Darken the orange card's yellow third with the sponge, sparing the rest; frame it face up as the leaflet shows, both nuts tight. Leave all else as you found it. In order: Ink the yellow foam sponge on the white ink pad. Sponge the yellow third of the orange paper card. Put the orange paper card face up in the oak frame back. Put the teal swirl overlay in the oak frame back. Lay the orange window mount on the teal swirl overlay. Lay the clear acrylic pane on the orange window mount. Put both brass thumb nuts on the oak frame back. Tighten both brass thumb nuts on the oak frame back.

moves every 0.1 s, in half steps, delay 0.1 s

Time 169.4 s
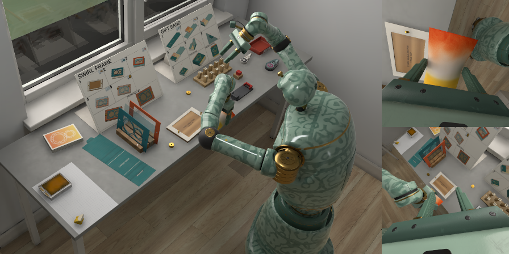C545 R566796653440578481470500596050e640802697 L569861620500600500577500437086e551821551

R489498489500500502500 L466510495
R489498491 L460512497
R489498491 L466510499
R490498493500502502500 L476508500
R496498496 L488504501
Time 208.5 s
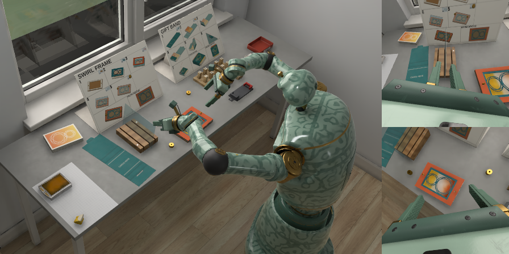C545 R552846642446584498497500600110e628824692 L499846591437561548573525564022e552792497

L515514485498482478500
L511512491497486482500
L506506494497492490500
L504502496498496496500
hold
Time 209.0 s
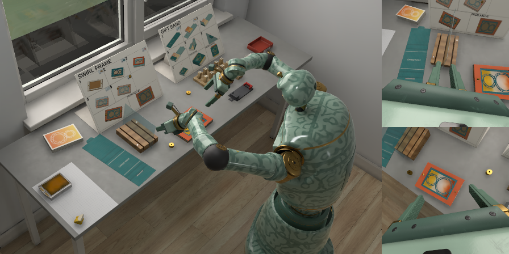C545 R553846642446584498497500600110e628824692 L502850588442572538567516573022e552789500

hold
L502498500
hold
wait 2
L494508506
L485518511
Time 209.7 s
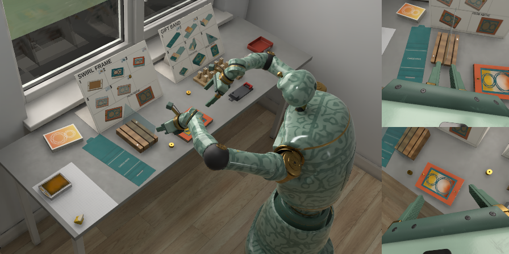C545 R553846642446584498497500600110e628824692 L502851589442572538567516573022e552789500

L477528516
L472534520
L472534520
L477526516502500500500
L485516509
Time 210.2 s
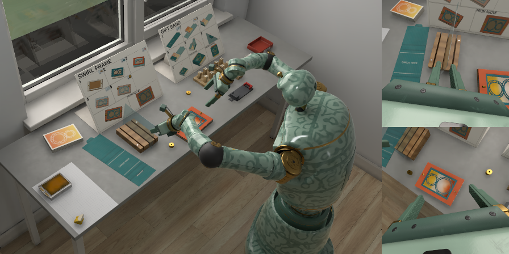C545 R553846642446584498497500600110e628824692 L495859594442572538567515573022e549795507

L494508504
hold
hold
hold
L500498500500500500478
hold
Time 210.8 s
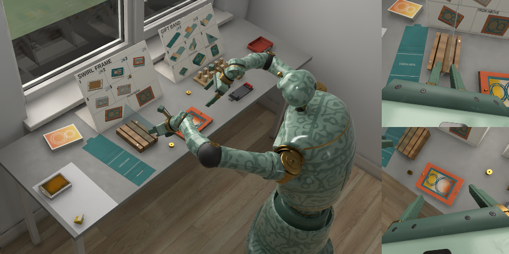C545 R553846642446584498497500600110e628824692 L493860594442572539567515573010e548796508

hold
hold
L500498498500500500500
hold
hold
hold
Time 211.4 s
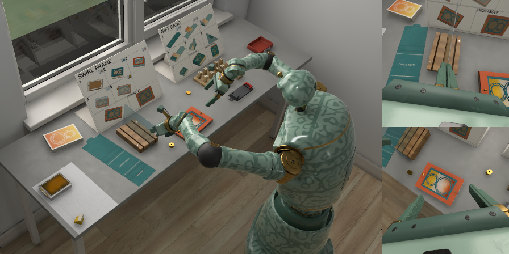C545 R553846642446584498497500600110e628824692 L494860594443572539567514573001e548796508

L502492500
L504484500
L504472502
L504460502
L502446500
L498438496e513470493
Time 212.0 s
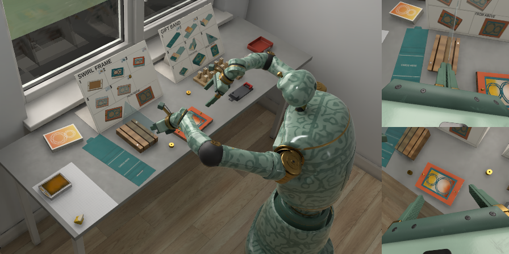C545 R552846642446584498497500600110e628824692 L494854595442572539567515573001e550792507

L493444489500504504500e513472487
L489458485499508508500e509484481
L497480490497512516500e503498482
L508496501494518524500e499508482
L517504507494522526500
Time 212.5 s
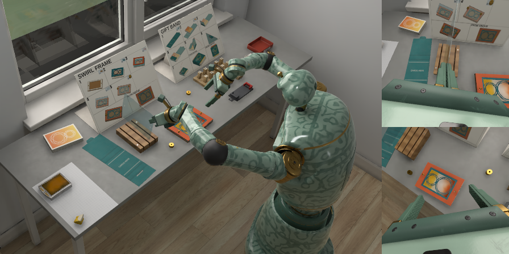C545 R552846642446584498497500600110e628824692 L493843593439568541571522567001e552789503

L521506512494524526500
L523506514494524528500
L523506512494524528500
L523506512494524528500
L523508512494524528500
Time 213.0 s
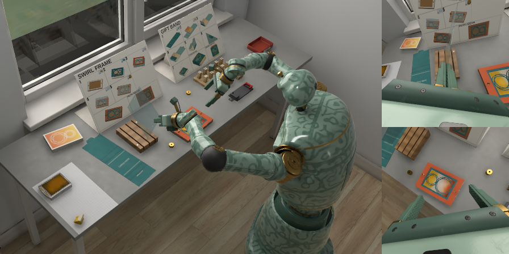C545 R553846642446584498497500600110e628824692 L498845596435555552576544548001e551794499

L525508512494524528500
L525506514496524528500
L525506512496524528500
L525508512494524528500
L525508514494524528500
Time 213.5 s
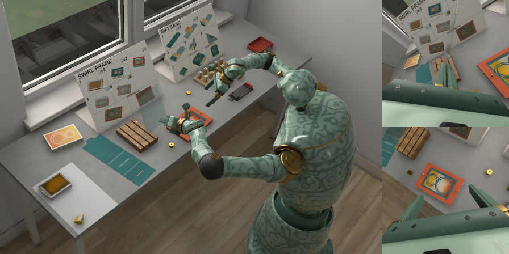C545 R553846642446584498497500600110e628824692 L505848600436541565570566528001e549801496

L525508512494524528500
L527508512494524528500
L527508512494524528500
L525508512494524528500
L527508512494524526500
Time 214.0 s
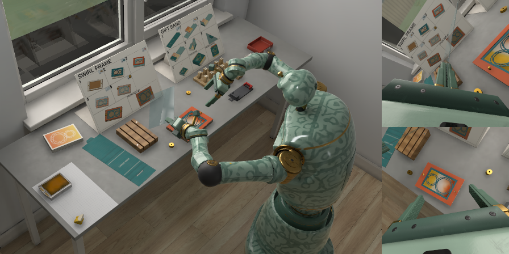C545 R553846642446584498497500600110e628824692 L512850604443530576555583508001e549807494

L527508512494524526500
L529508512494524528500
L529508512494524528500
L529508512494524526500
L529510512494524526500
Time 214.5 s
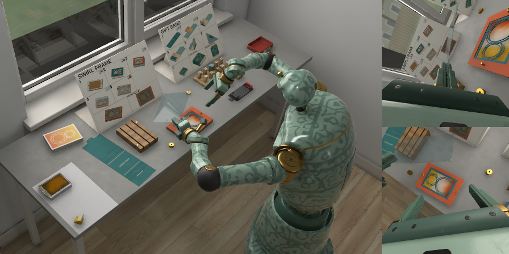C545 R553846642446584498497500600110e628824692 L519853607455522587532594492001e549812493

L531510510496524528500
L531510510496524528500
L529510510494524526500
L529510510494524526500
L531510510494524526500
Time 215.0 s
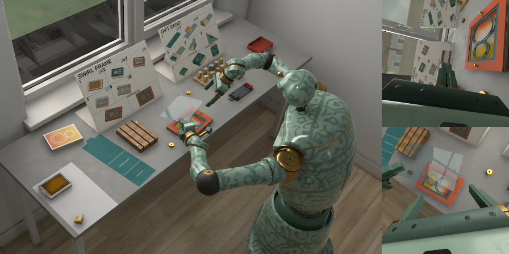C545 R553846642446584498497500600110e628824692 L527856611471518594505598483001e549817492

L529514510494522524500
L525516508496518520500
L516524505499512514500
L508528503499506508500
L504524500
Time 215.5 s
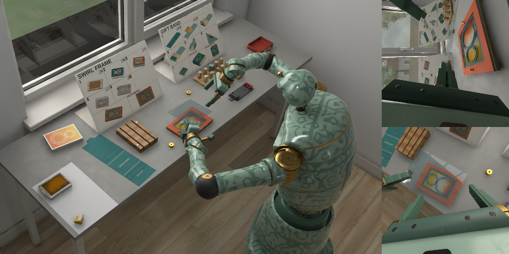C545 R553846642446584498497500600110e628824692 L533861613484518597484597480001e549824492

L502516498
L502508498
hold
hold
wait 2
L504496500500506498500
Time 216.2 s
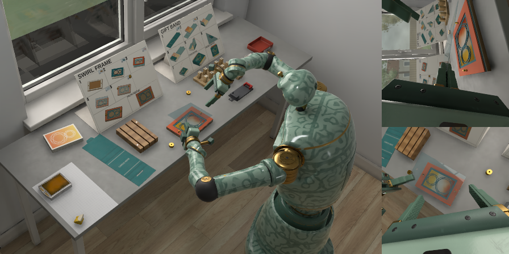C545 R553846642446584498497500600110e628824692 L533865613484518597484596480001e549826492

L506498498500508498500
L502506496500504498500
L502510498
hold
hold
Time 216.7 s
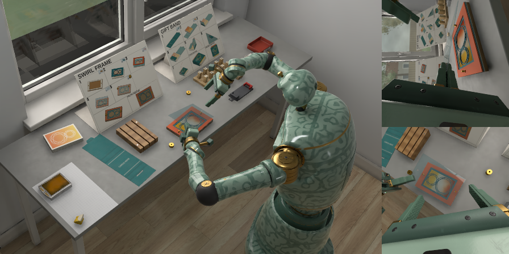C545 R553846642446584498497500600110e628824692 L534866613488518598484597480001e550831491

hold
hold
L502502500
L502504500500500502500
L502504500
L502506500
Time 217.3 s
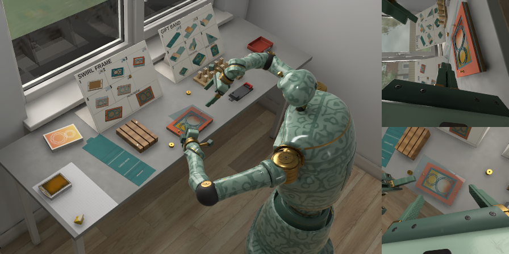C545 R553846642446584498497500600110e628824692 L534867613487518598483597480001e550831491

L500506498
L500504498
L500506498
L502504500500500500522
L502498500502500496500
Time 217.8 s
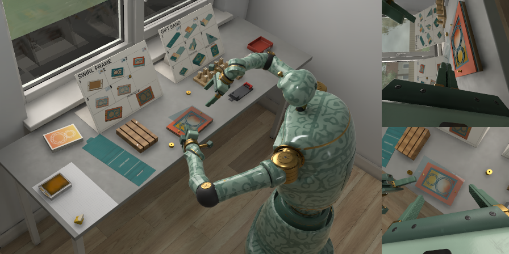C545 R553846642446584498497500600110e628824692 L534869613487518598484597480022e550833491

L502492500504500494523
L502490500506500494500
L502488500508500495522
L500490498508500495500
L500490498506500494521
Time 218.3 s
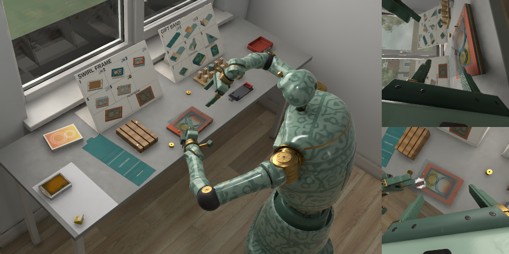C545 R553846642446584498497500600110e628824692 L534866613488513599489598486067e552838490

L500488498506500494500
L500488498508500495522
L500488498508500495500
L500488498506500494500
L496490494
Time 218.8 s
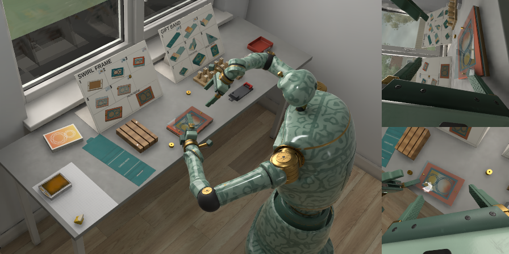C545 R553846642446584498497500600110e628824692 L534864612489507599494600492110e552837489

L493494487502500500500
L491496485
L493498485
hold
L500498496
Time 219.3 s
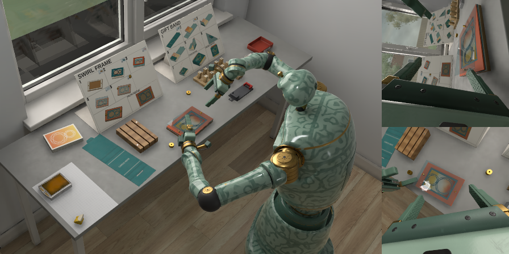C545 R553846642446584498497500600110e628824692 L532863609489506599494600493110e552835487

hold
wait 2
L500502500
L500504500
L502504500
L502504500
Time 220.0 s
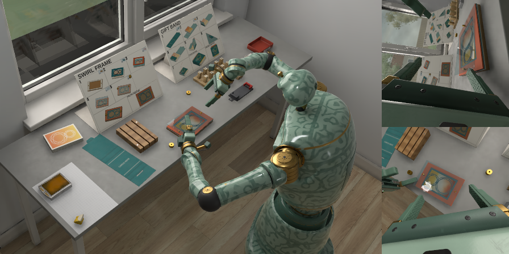C545 R553846642446584498497500600110e628824692 L532864609489506599494600493110e552835487

L498502494
L493500487
L488498479
L484496475
L488492479
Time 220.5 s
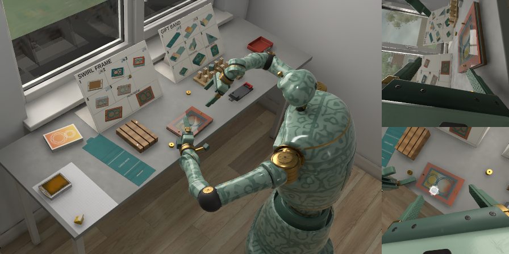C545 R553846642446584498497500600110e628824692 L529864605489506599494600493110e552832485

L491480485
L496454494
L500436498
L502446500
L502468500
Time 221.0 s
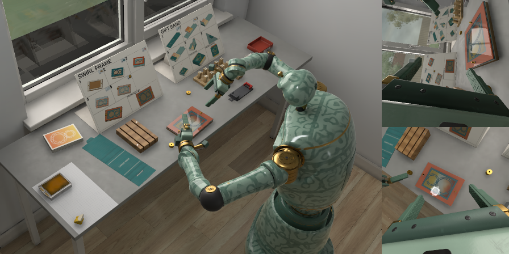C545 R553846642446584498497500600110e628824692 L528853603489507599494600493110e553826482

L502486500
hold
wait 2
B502497500
B506492500
B510488500
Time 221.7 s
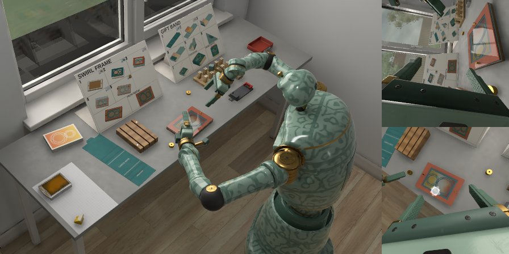C545 R552846642446584498497500600110e628824694 L528852604489506599494600493110e553825484

B513484500
B515482501
B516482501
B515482500
B512485500
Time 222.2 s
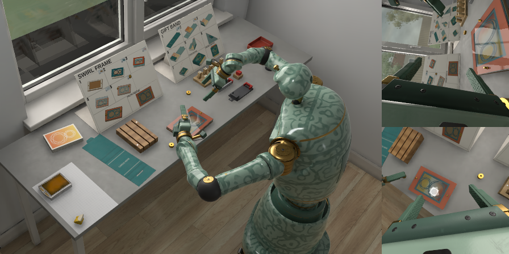C545 R549846654446584498497500600110e624824706 L525852615489507599494600493110e549825495

B509489500
hold
hold
hold
hold
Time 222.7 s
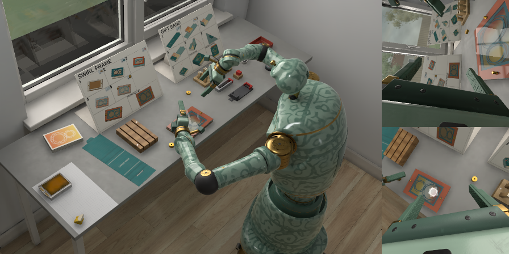C545 R548846658446584498497500600110e624824709 L523852620489506599494600493110e549825499

hold
hold
hold
R500502502500498498500 L500500498496498498500
R497506508500498494460 L496504496492496495460
R497510514503496490460 L492506493486494493460
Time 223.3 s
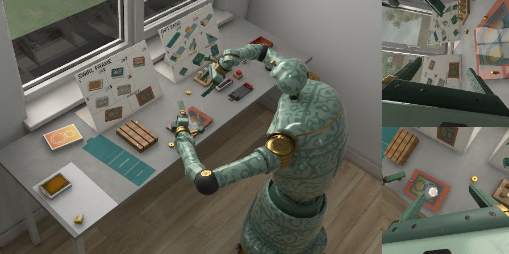C545 R548846659447585498496500600110e623824709 L523852620488509599496599491110e549825498

R495514518503492486460 L491510489481492491460
R492520523503490482474 L489514487475490488479
R490524529504490480500 L487516485471488486500e509524489
R489528535504490480500 L487516483471486484500e504520494
R487532539504490480500 L485516481471486484500e498496502
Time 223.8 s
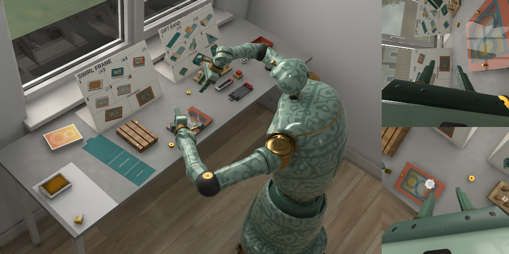C545 R545852665461592497488498599051e622822708 L520856617481531593508595470050e550827496

R487536543504488480500 L485514485471486484500
R485534545504488480500 L489516485471486484500
R486536547504490480500 L493516481469486486500
R486536547504490480500 L495514482469486486500
R486536547504490480500 L497514484471486484500
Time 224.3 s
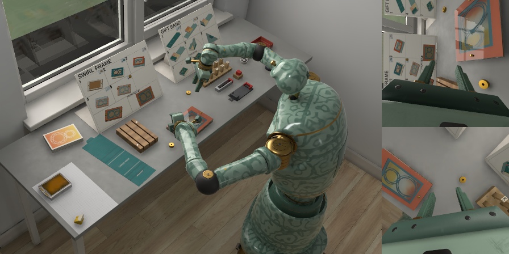C545 R541862677480598497477498597051e617821705 L517861612477558578527581448050e548821499

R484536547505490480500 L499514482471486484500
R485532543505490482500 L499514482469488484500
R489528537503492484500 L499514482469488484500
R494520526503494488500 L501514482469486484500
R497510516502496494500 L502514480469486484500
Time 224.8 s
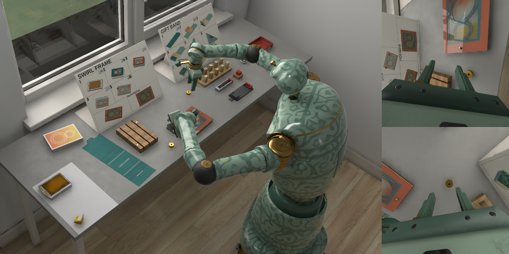C545 R536871689498600499468501595051e609820697 L516865607479580556546558433050e545814507

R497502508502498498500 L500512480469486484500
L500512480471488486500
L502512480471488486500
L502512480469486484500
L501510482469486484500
